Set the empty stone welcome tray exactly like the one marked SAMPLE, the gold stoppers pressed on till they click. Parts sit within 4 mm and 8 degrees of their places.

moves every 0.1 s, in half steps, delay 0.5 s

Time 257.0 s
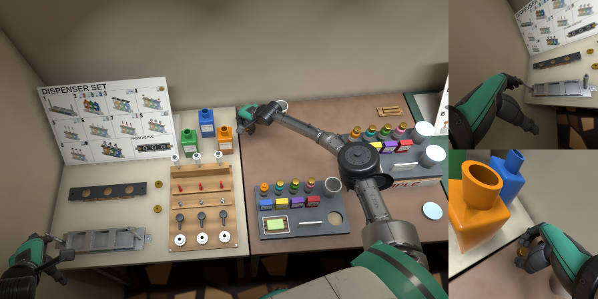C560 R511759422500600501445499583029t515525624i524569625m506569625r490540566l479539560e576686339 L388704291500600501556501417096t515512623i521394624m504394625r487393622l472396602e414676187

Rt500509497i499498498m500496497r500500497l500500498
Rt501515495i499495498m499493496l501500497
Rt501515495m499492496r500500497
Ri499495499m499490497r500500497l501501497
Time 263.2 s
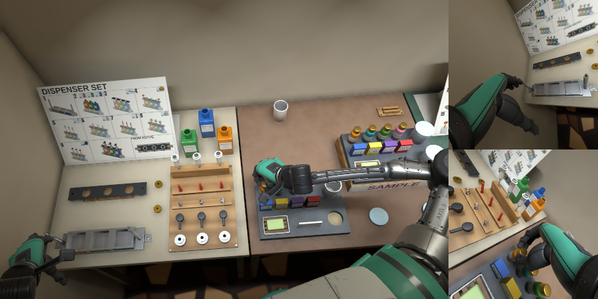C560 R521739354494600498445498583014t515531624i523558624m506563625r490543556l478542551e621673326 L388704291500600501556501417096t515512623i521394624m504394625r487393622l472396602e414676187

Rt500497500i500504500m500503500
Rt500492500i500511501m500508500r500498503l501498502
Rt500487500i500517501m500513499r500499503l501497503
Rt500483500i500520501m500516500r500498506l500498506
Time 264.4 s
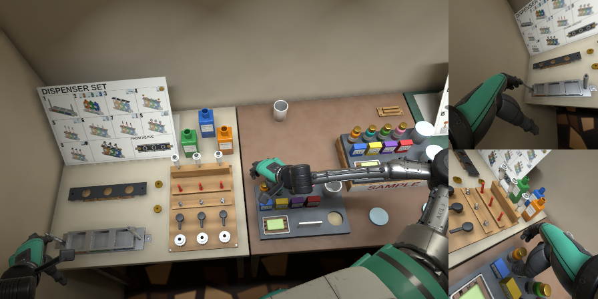C560 R521739354494600498445498583064t515507624i523586625m506587626r490541561l478539557e621673326 L388704291500600501556501417096t515512623i521394624m504394625r487393622l472396602e414676187

R500488500r500499501
R503474508r500499501
R507460522
R512452546501500499500
R517454571
R522462589501500499500
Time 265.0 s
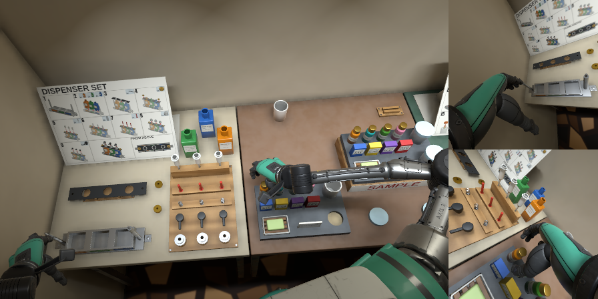C560 R521738354494600498445498583065t515506624i523587626m506587626r490541565l479539559e621673326 L388704291500600501556501417096t515512623i521394624m504394625r487393622l472396602e414676187

R525470601501500499500
R525478603
R526484606501500499500e482486514
R526492606503500497500
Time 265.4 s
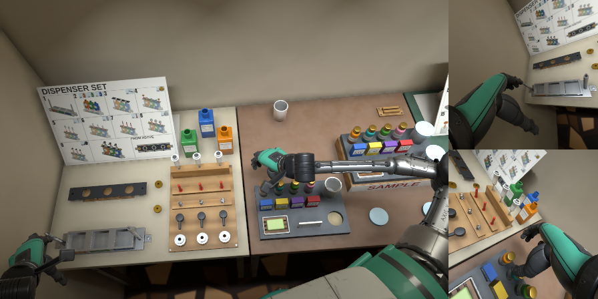C560 R523730360494600498444498583065t515506624i523587626m506587626r490540566l479539560e623671325 L388704291500600501556501417096t515512623i521394624m504394625r487393622l472396602e414676187

R527496608503500497500
R526502606
R526506606503502497500
R526512606
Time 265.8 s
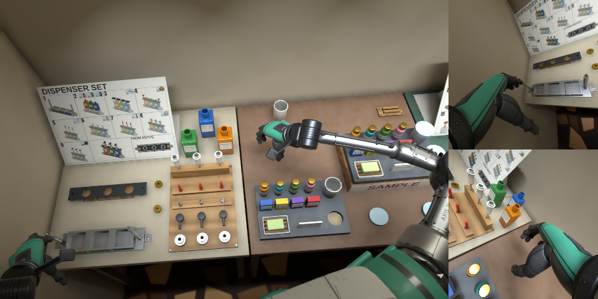C560 R528724381495600499444498583065t515506624i523587626m506587626r490540566l479539560e622670325 L388704291500600501556501417096t515512623i521394624m504394625r487393622l472396602e414676187

R527518605
R527526602501500499500
R525538598503500497500
R520548585
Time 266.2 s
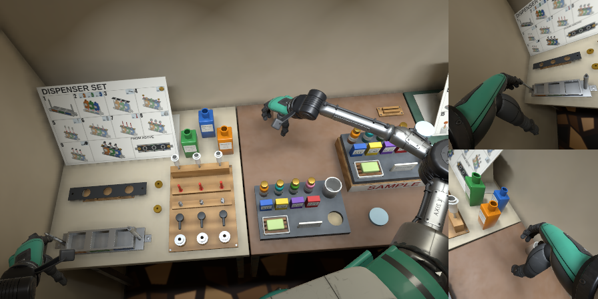C560 R534722402497600499444499583065t515506624i523587626m506587626r490540566l479539560e617668329 L388704291500600501556501417096t515512623i521394624m504394625r487393622l472396602e414676187

R516556563
R509552538
R504540517
R500526503
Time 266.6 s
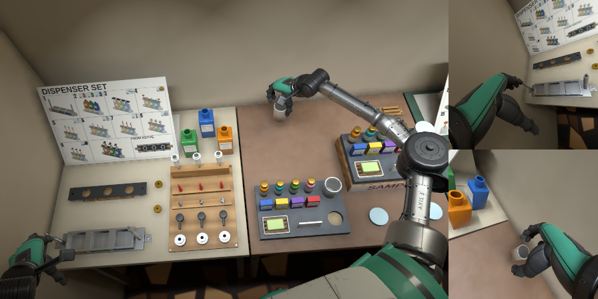C560 R540726423499600500444500583065t515506624i523587626m506587626r490540566l479539560e606670335 L388704291500600501556501417096t515512623i521394624m504394625r487393622l472396602e414676187

R500516500
R500510500
R500506500
hold
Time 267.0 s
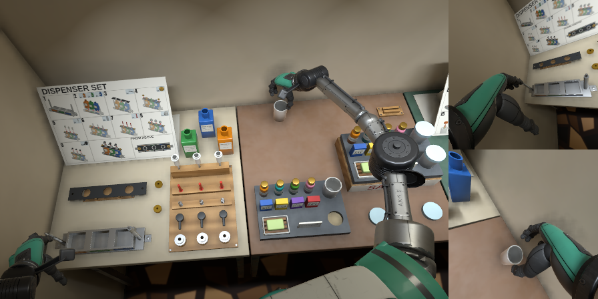C560 R542735435500600501444499583065t515507624i523587626m506587626r490540566l479539560e592676339 L388704291500600501556501417096t515512623i521394624m504394625r487393622l472396602e414676187

hold
hold
hold
R501520499499500499500t500502500e494496500
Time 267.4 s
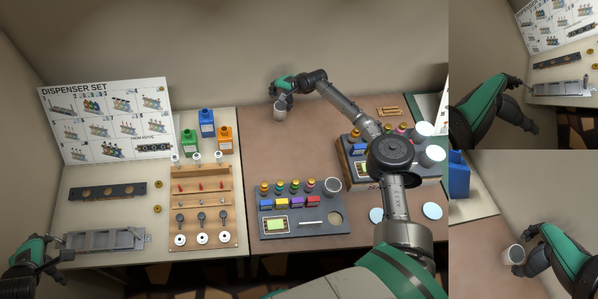C560 R543738435500600501445499583065t515507624i523587626m506587626r490540566l479539560e591678339 L388704291500600501556501417096t515512623i521394624m504394625r487393622l472396602e414676187

R503534497t500507500i500498500m500497499l500500499
R501538499t500503500m500498500l501500500
R501532499t500504500m500498500
R500524500t501509500i500495500m500495500r500501498l500500499
R500516500t500499500i500498500m500499500r500500501l500500501
R500508500r500500501
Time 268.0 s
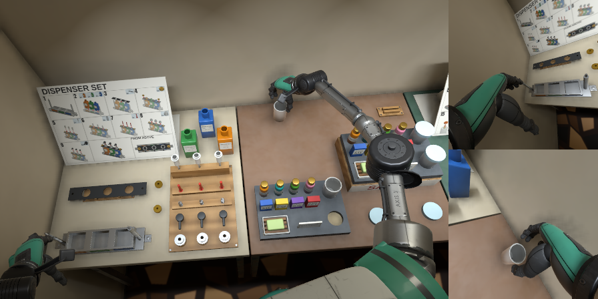C560 R543740435500600501445500583065t515507624i523587626m506587625r490540566l479539559e591678339 L388704291500600501556501417096t515512623i521394624m504394625r487393622l472396602e414676187

Rr500500501l500500501
hold
hold
Rt500506500i500495500m500495500
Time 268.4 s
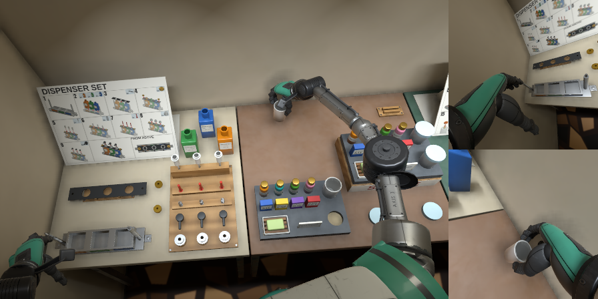C560 R543745434500600500445500583053t515515624i523583626m506583625r490540565l479539559e589680339 L388704291500600501556501417096t515512623i521394624m504394625r487393622l472396602e414676187

Rt500506500
Ri500495500m500495500
Rt500504500i500495500m500495500
Rt500502500i500498500m500498500
Rt500507499i500497499m500497499r500500498l500500498
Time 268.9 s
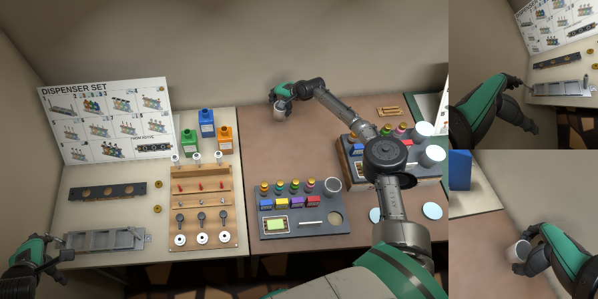C560 R543746434500600501445500583058t515510624i523583625m506584625r490540566l479539560e589680339 L388704291500600501556501417096t515512623i521394624m504394625r487393622l472396602e414676187

Rt501512498i500496499m500495498r500500497l501500497
Rt501512498i500495499
Rt501513498i499494499m500493498r500500497l501501497
Ri499493499m500492499r500500497
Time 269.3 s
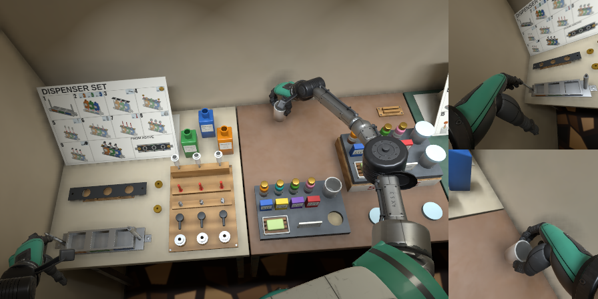C560 R543746434500600501445500583047t515516624i523576626m506578625r490540566l479539560e589680339 L388704291500600501556501417096t515512623i521394624m504394625r487393622l472396602e414676187

Rl501500498
Rr500500497l500500498
R500496500
R500488500t500513498r500501497l500500498
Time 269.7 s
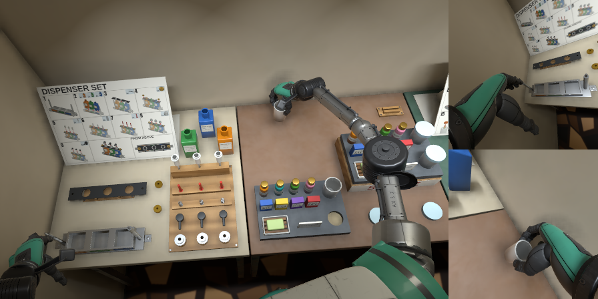C560 R543746434500600501445500583044t515518624i524576625m506578625r490540563l479539557e589680339 L388704291500600501556501417096t515512623i521394624m504394625r487393622l472396602e414676187

R503470494500498500500
R508452483501494499500r500501498l500501498
R515438460500486500500
R522432436500478500500
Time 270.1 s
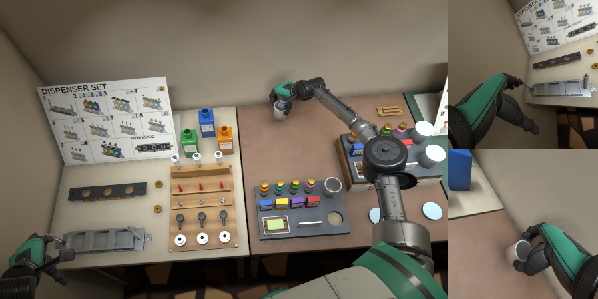C560 R543746434500600501445500583044t515517624i523575625m506577625r490540560l479540554e589680339 L388704291500600501556501417096t515512623i521394624m504394625r487393622l472396602e414676187

R530434419500470500500r499501499l500501499
R533442409500466500500
R534450402497464500500
R536458398497462500500
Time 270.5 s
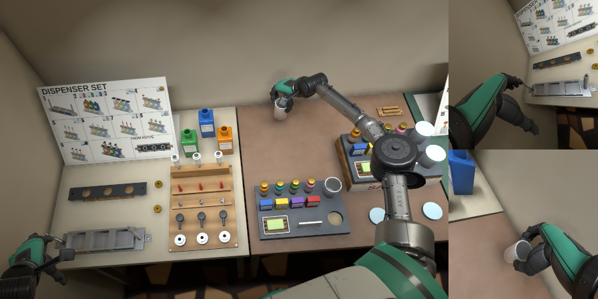C560 R544739432501600501442499582044t515517624i523575625m506577625r491541557l479540552e593677339 L388704291500600501556501417096t515512623i521394624m504394625r487393622l472396602e414676187

R536462398497462500500
R537468396497460500500
R537474393497460500500
R537478393497460500500
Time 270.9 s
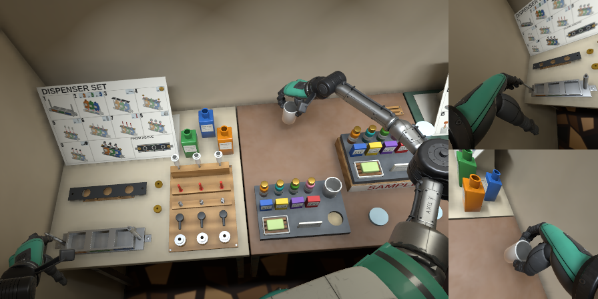C560 R549726416501600502427499569044t515517624i523575625m506577625r490542556l478541551e612672332 L388704291500600501556501417096t515512623i521394624m504394625r487393622l472396602e414676187

R538484392497460500500
R538486392497460500500e546510437 Le500498503
R537492390497460500500
R537496390497460500500
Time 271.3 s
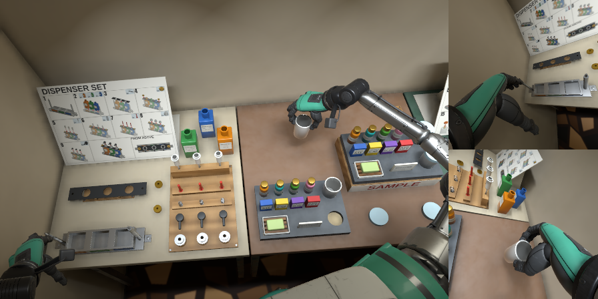C560 R556719395501600502412499547044t515517624i523575625m506577625r490542556l478541551e628671321 L388704291500600501556501417096t515512623i521394624m504394625r487393622l472396602e414676187

R538504392496458499500
R538510392497458500500
R537520393497460500500e526518429
R537530393499462499500
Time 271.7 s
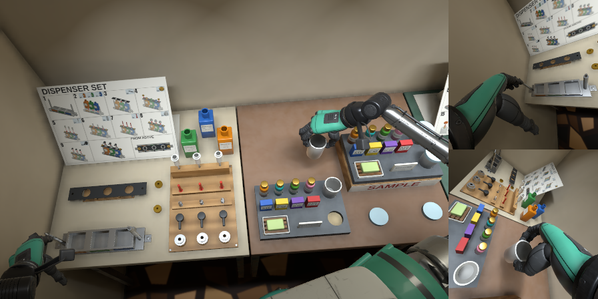C560 R563715374500600502402500522044t515517624i523575625m506577625r490542556l478541551e639672307 L388704291500600501556501417096t515512623i521394624m504394625r487393622l472396602e414676187

R533544406499464499500
R528562421497470500500
R521572444497478500500
R511576467497488500500e503504479
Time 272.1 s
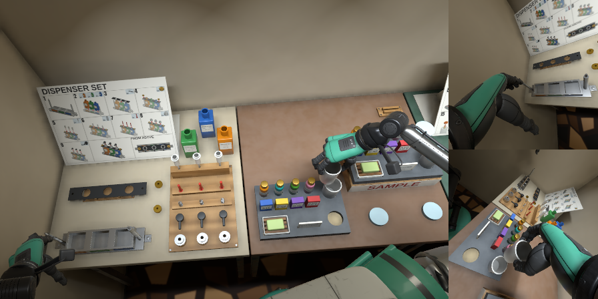C560 R570716352500600502400500494044t515517624i523575625m506577625r490542556l478541551e646674293 L388704291500600501556501417096t515512623i521394624m504394625r487393622l472396602e414676187

R504566487
R501546496
R500526500
R500516500
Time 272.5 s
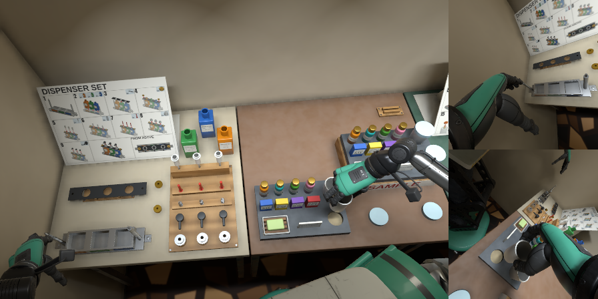C560 R576726334500600502404500472044t515517624i523575625m506577625r490542556l478541551e649677279 L388704291500600501556501417096t515512623i521394624m504394625r487393622l472396602e414676187

hold
R500504500
hold
hold
